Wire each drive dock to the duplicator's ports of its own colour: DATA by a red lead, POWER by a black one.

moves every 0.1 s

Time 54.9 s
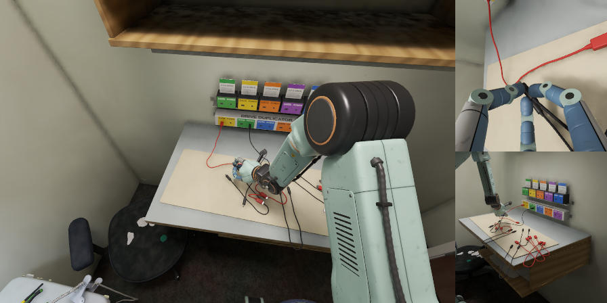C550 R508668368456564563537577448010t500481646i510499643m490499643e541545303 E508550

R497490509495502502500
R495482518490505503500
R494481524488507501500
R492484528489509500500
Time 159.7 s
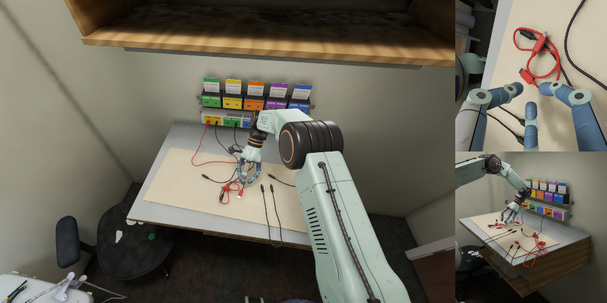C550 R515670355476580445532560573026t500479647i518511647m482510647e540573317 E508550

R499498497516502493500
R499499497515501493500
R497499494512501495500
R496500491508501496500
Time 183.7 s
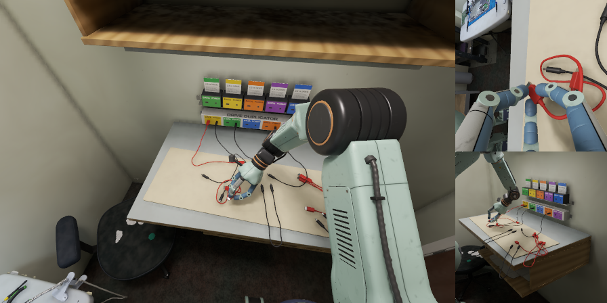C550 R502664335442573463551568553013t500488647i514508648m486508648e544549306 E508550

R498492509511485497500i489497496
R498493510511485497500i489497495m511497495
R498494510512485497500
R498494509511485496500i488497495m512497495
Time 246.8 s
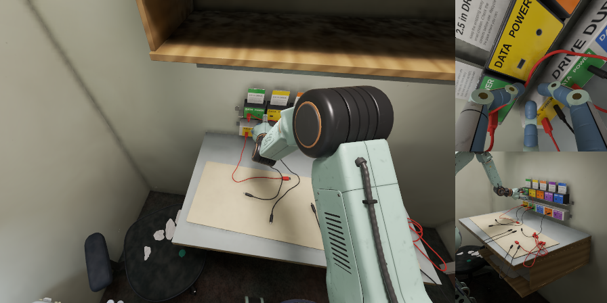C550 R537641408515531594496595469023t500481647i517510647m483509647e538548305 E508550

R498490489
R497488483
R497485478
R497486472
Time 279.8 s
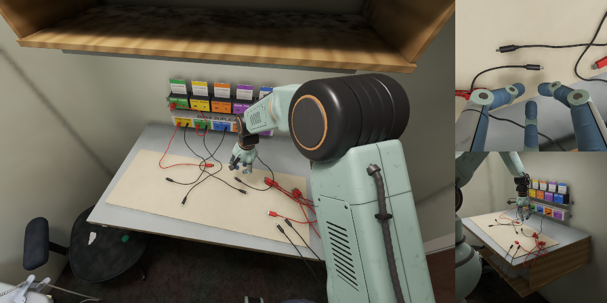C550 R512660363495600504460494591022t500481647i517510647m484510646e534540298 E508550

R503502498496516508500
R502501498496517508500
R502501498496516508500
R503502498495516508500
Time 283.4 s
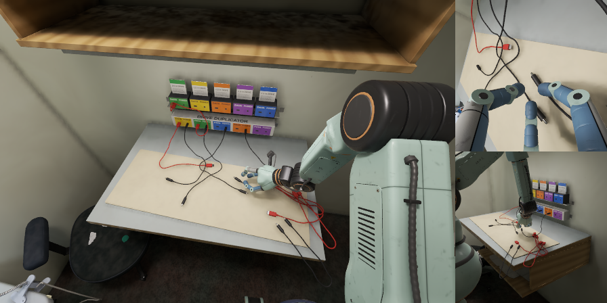C550 R517668356436565542557576469022t500481647i517510647m484510646e556545303 E508550

R504510494496509503500
R503507495
R501502498
R500500500500500500500
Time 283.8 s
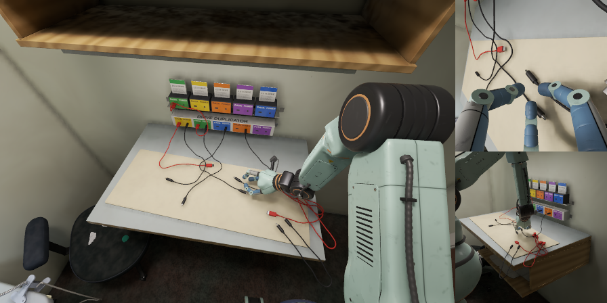C550 R518671354438564545552577462022t500481647i517510647m484510646e556546304 E508550

hold
R499500501
R492500506500499500500
R486501512500498500500
R484504514500497500500
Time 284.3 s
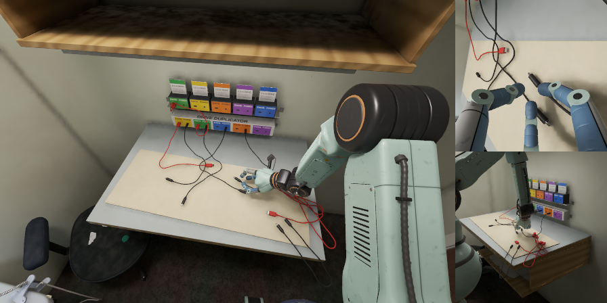C550 R515671357437564544553577463022t500481647i517510647m484510646e554547305 E508550

R485507512
R489509509500499500500
R494509506
R497509503
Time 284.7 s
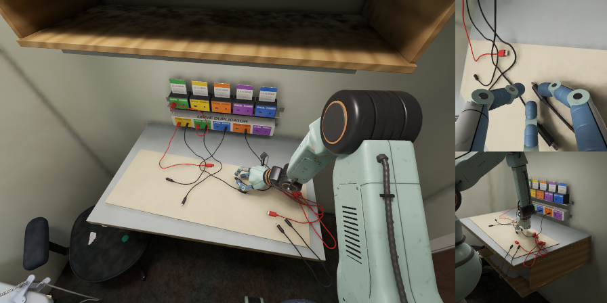C550 R510675361436564543553576464022t500481647i517510647m484510646e551551308 E508550

R499508501
R500507500
R500506500
hold
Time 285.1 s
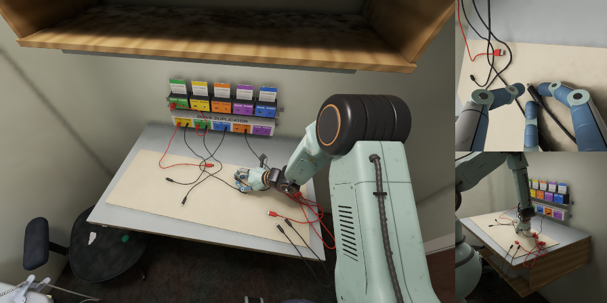C550 R510678361436564543553577464022t500481647i517510647m484509646e551554309 E508550

hold
hold
hold
R500502500m499502501
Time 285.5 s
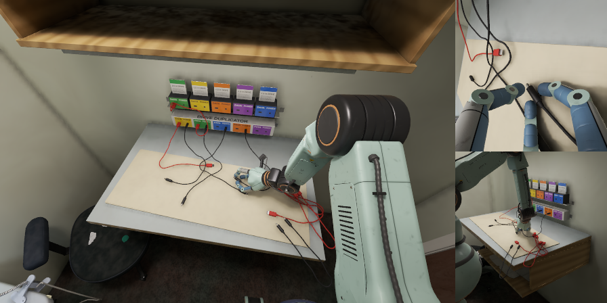C550 R510678361437564543553576464022t500481647i517510647m484508646e551554309 E508550

R500503500
hold
Rm498503501
hold
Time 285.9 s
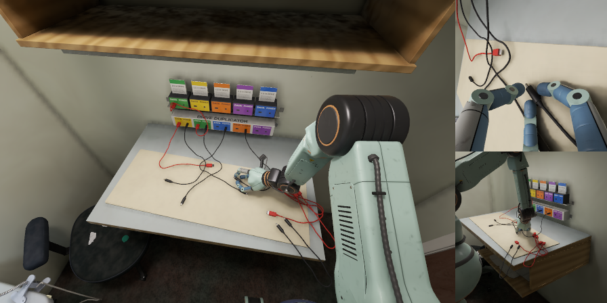C550 R510678361437565542553576464020t500481647i516509646m485507646e551555310 E508550

Rm498504502
Rm497505502
Ri485492495m515493495
Ri482491492m521490487
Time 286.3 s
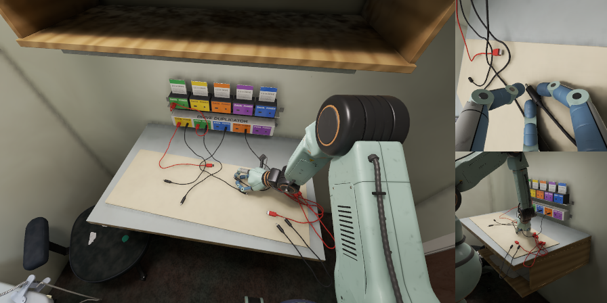C550 R510678361437565542553576464020t500481647i516508646m485508647e551555310 E508550

hold
Ri488497494m515496490
Ri488500495m513499494
Ri487500495m512500495
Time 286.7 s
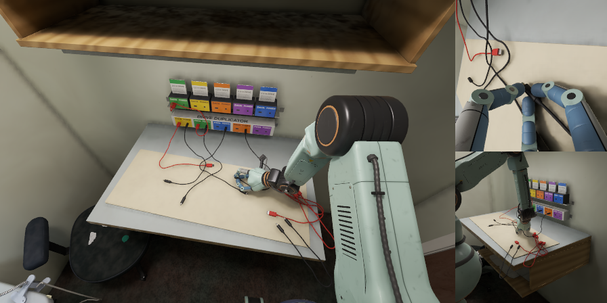C550 R510678361437564543553576464011t500481647i512502645m491501643e551555310 E508550

hold
Ri487499494m512500494
Ri487498494
hold
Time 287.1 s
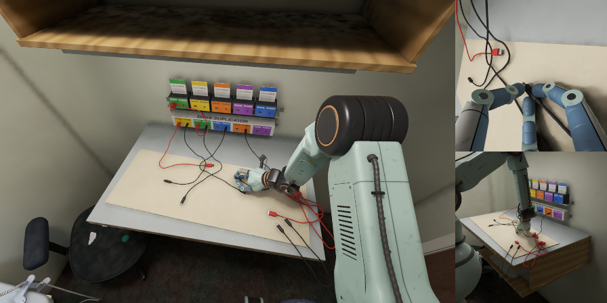C550 R510678361437564543553577464011t500481647i512503645m491502643e551555310 E508550

hold
R500498500
R500496500
R500493500
R500489500
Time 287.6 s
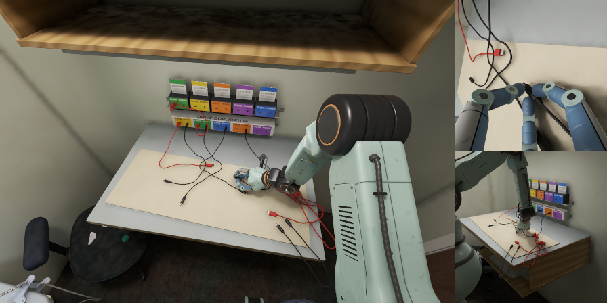C550 R510677361437564543553577464011t500481647i512503645m491502643e551553309 E508550

R500485500
R500483499
R500482500
R500484500
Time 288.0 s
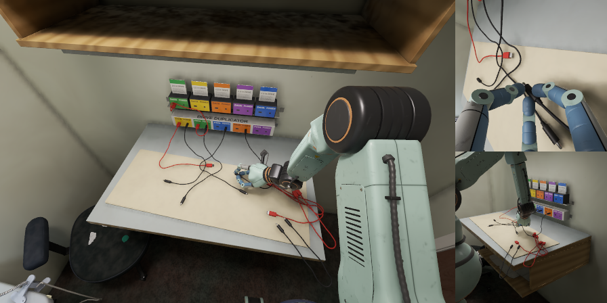C550 R510670361437564543553576464011t500481647i512503645m491502643e551548305 E508550

R500490500
hold
hold
hold
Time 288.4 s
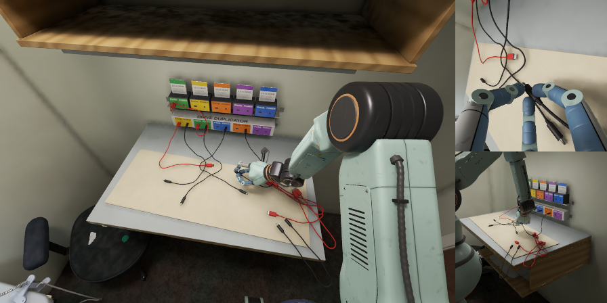C550 R510667361437564543553577464011t500481647i512503645m491502643e551546304 E508550

Ri480493487m520493486
Ri479492486m521493485
Ri479493487m521494486
Ri480497489m520497488
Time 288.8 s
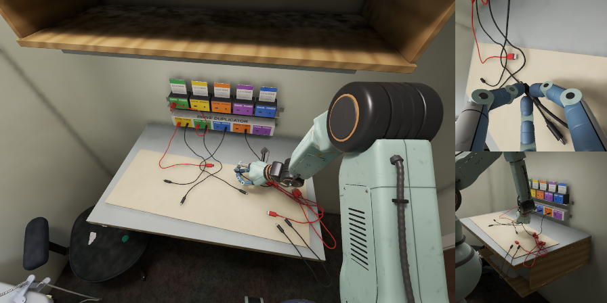C550 R510667361437564543553577464010t500481647i511500643m491498642e551546304 E508550

Rm520498488
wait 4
R500486497500494500500
R499472493500487500500
R497465489500483500500
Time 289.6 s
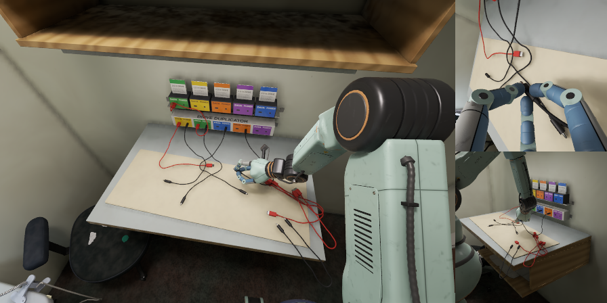C550 R510661359433564537556577469010t500481647i511500643m491498642e552542301 E508550

R494467486500481500500
R490473481500481500500
R485481476499480500500
R480490474499480500500
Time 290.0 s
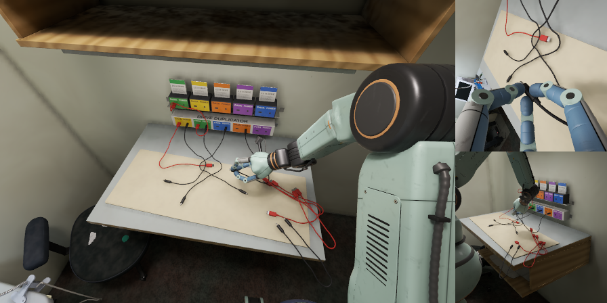C550 R505650351425564517563576486010t500481647i511500643m491498642e552535295 E508550

R477498473500480500500
R475505474500480501500
R474511476500480501500
R474517480499481500500
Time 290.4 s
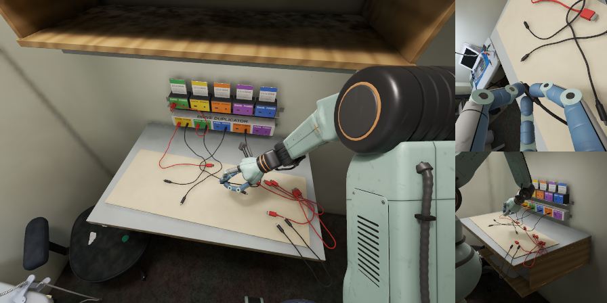C550 R495651339424564495564577505010t500481647i511500643m491498642e547537297 E508550

R474521483499481500500
R475525486500481500500
R476527488500480500500
R477529489500480500500
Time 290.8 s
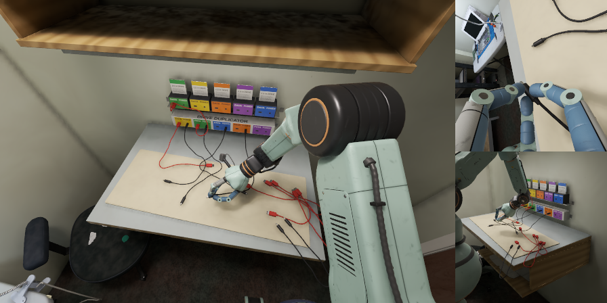C550 R484662332429564472560577523010t500481647i511500643m491498642e538548305 E508550

R481530491500482500500
R488529495500485500500
R494526498500489500500
R498519499500494500500
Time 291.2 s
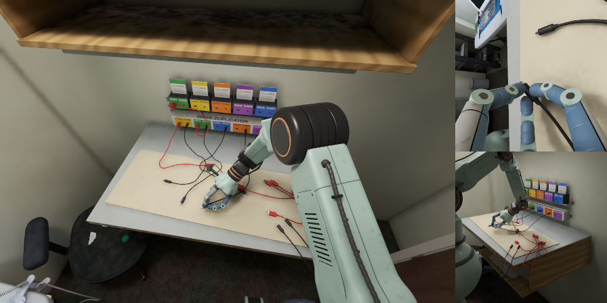C550 R478674329437564456553577536010t500481647i511500643m491498642e531561311 E508550

R500511500
R500506500
R500504500
hold
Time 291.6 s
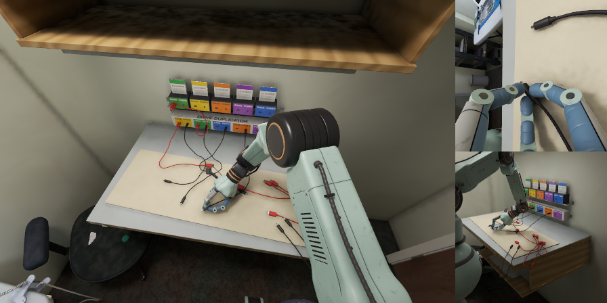C550 R478677329438564455552577537010t500481647i511500643m491498642e531564312 E508550

R500501501
hold
R500500500
hold
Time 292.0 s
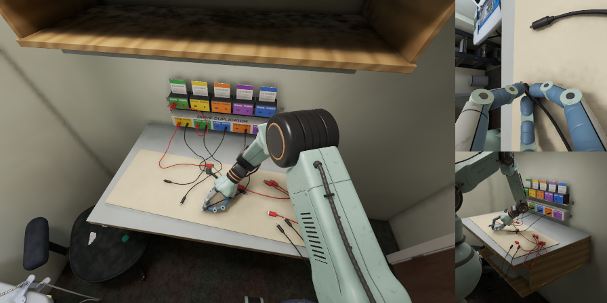C550 R478678329438564455553577537010t500481647i511500643m491498642e531564312 E508550

Ri488497494m512497493
Ri497500499m503500499
Rt500498500i501501500m499501500
Rt500496500i503502500m497503500
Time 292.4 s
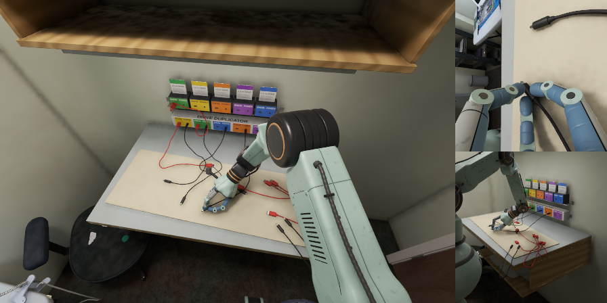C550 R478678329438564455553577537012t500481647i513500644m489498642e531564312 E508550

Rt500493500i507505500m493506501
Rt500496500i507508502m491509503
Ri506508503m493509504
Ri503507502m495508503
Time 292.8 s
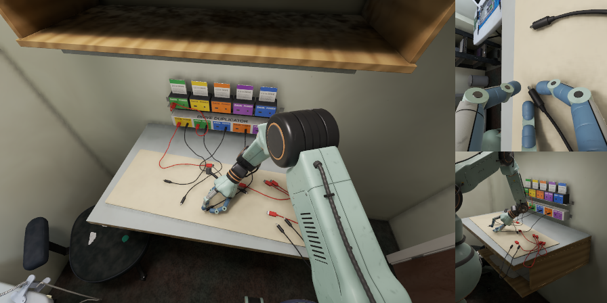C550 R478678329438564455553577537027t500475647i519507645m482506645e531564312 E508550

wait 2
R500500500i501503501m499503501
hold
R500500500i502504501m498503501
Rm498503501
R500500500i502504501m498504501
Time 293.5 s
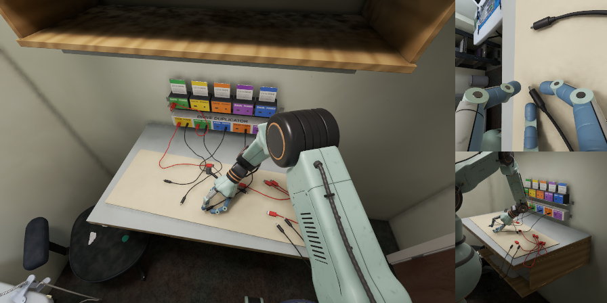C550 R478677329438564455553577537031t500475647i520511646m480511646e531564312 E508550

R500498500
R500495500i502504501m497504501
R500491500
R500490500i500499500m500499500
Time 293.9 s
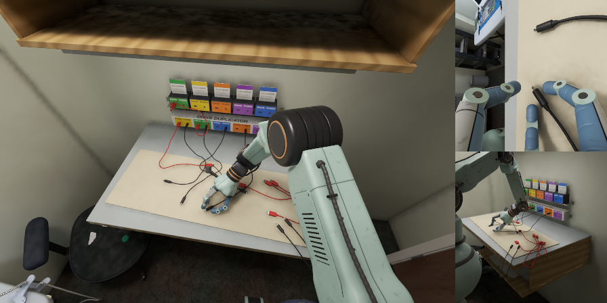C550 R478675329438564456553576537036t500475647i522514647m478515647e531562311 E508550

R500494500
Rm501498500
hold
hold
R512495504500507500500t500502499i498498499m502499499
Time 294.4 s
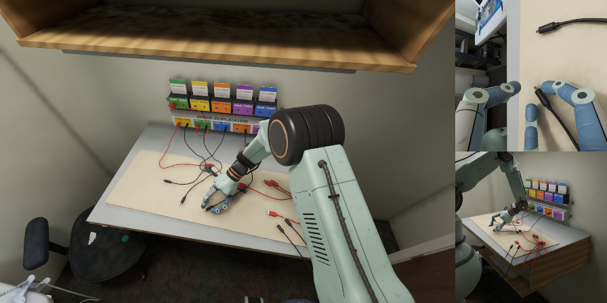C550 R478674329438564456553577537034t500475647i522513647m479513647e531561311 E508550

R524490509500514500500t500507497i491494496m509495496
R530488511500517500500t500503500i497498500m503498500
R530488511500518500500t500507498i491495496m509495496
R529488511500518500500t500499502i502501502m498501502
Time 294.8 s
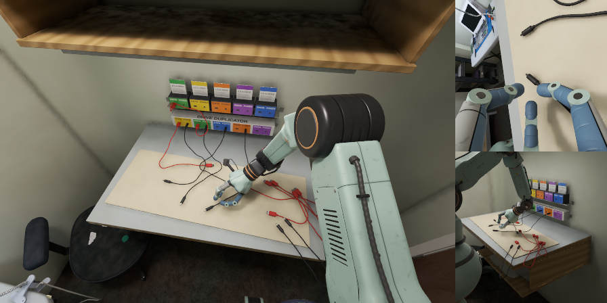C550 R491668334428564474561577522018t500482645i514508644m486508644e541554309 E508550

R529488510500518500500t500498501
R529488510500518500500
R529488511500518500500
R529489511500517500500i501501500
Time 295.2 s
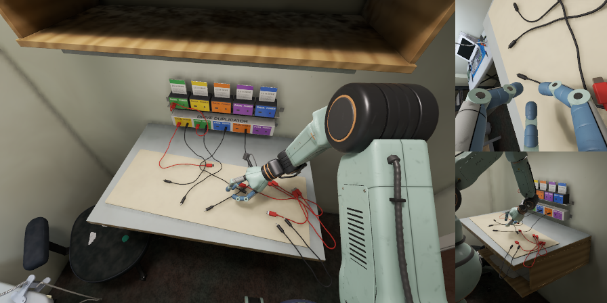C550 R503663339423564494564577504026t500479646i518510647m482510647e551546304 E508550

R529491511500517500500m499500500
R529496511500518500500
R530501511500518500500
R528509511500518500500
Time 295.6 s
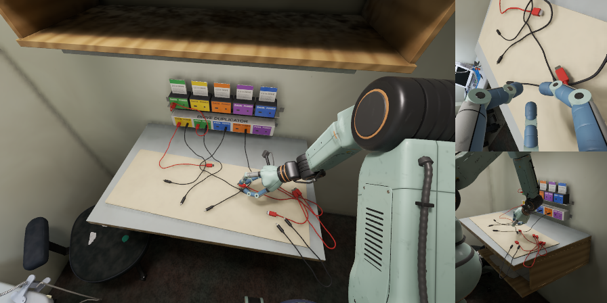C550 R516662345425564515563577487027t500479646i518511647m482510647e559543301 E508550

R525516510500517500500
R521520508500513499500
R517519506500508499500
R509512504
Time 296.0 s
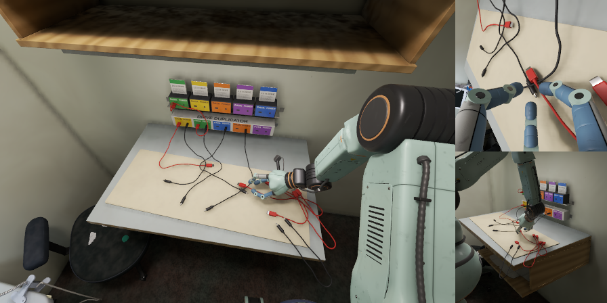C550 R525670348428564527560577477027t500479646i518511647m482510647e564547303 E508550

R503505502501501500500
hold
hold
R496498503494503499500
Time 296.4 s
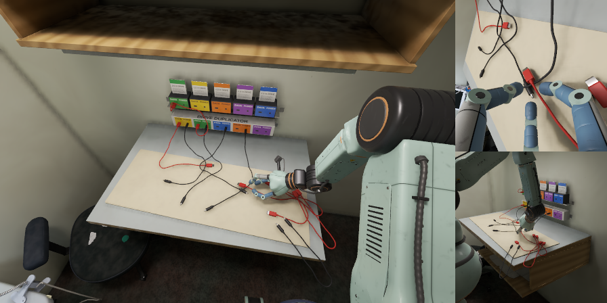C550 R525671348429564527560576476027t500479646i518511647m482510647e565548304 E508550

R492497507488505499500
R489498508485506499500
R490501507485505499500
R490501507486505499500
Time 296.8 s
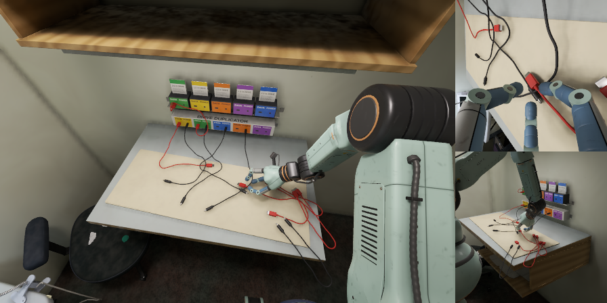C550 R521670351431570518558568456027t500479646i518511647m482510647e560547304 E508550

R490501507486506499500
R490501507486506498500
R491502507487505498500
R492505505492504499500
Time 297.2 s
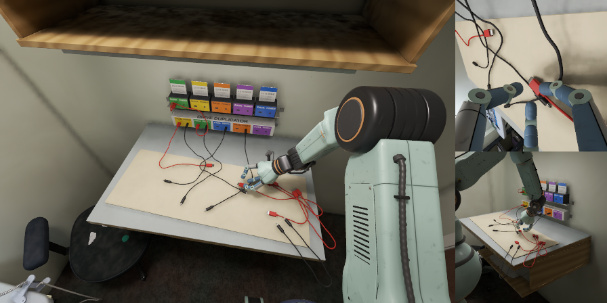C550 R517671354434574509555557439027t500479646i518511647m482510647e556549306 E508550

R493509503497502500500
R496509501
R499507499
R500505499
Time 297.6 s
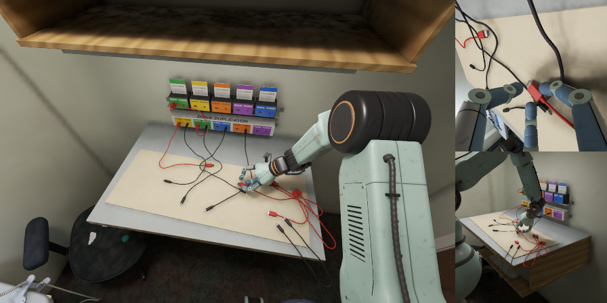C550 R515675354434574509554556437027t500479646i518511647m482510647e555552307 E508550

R500504499
hold
hold
hold
R499502499
